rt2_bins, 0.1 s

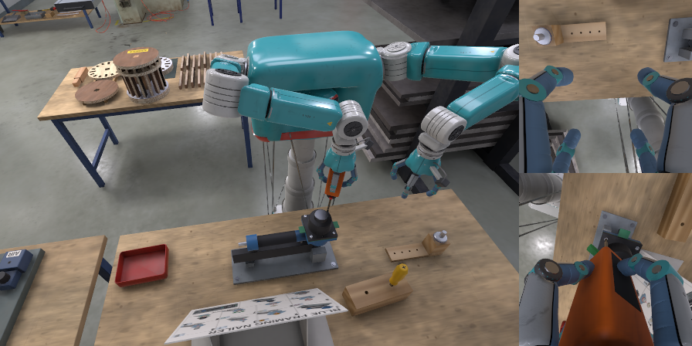R 382 12 352, 1 -1 -100, 91 -41 1, 35, tips 0 -23 122, 24 0 122, 0 25 122, -24 0 122. L 393 239 324, 0 0 -100, 71 -71 0, 85, tips 0 50 124, 49 0 123, 0 -49 123, -49 0 123. Base. Camera 895 -209 962, -68 1 -73, 7 100 -5

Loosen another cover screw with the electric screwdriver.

0 128 128 128 128 128 128 215 128 128 128 128 128 128 128 128 128 128 128 128 128 128 128 128 128 128 81 128 128 128 128 128 128 128 128 128 128 128 128 128 128 128
